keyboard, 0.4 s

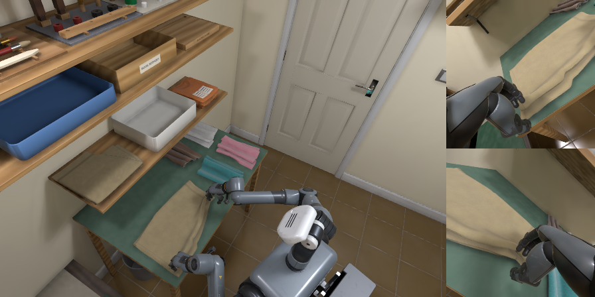R 38 1289 883, -1 100 1, -87 -1 49, 35, tips 17 21 123, 26 73 125, 6 73 125, -15 73 121. L -91 1287 518, 1 100 1, 87 0 -49, 36, tips 17 -21 124, 26 -73 125, 6 -73 125, -15 -73 121. Base. Camera 1365, 5 71 70, 100 -7 0

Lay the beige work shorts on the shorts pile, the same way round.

L> x1 B 19 0 0.0
